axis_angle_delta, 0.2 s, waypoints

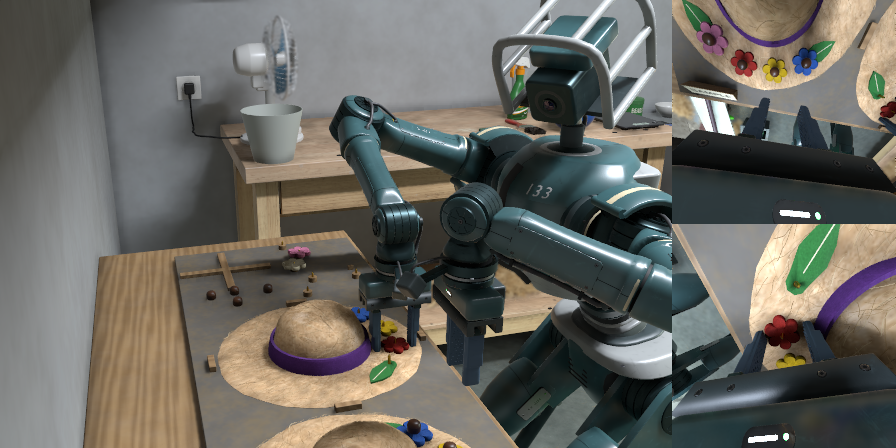R 364 43 28, 1 0 -100, 100 -2 1, 52. L 374 321 139, 0 -1 -100, -3 -100 1, 40. Base. Camera 756 1083 639, -26 -90 -34, -96 28 -2

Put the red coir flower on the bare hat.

right position: -0.1 0.0 0.2; rotation: -0.73 -0.35 0.59 0.1; gripper: 5.2
left position: 0.0 0.0 0.0
base: 0.0 0.0 0.0
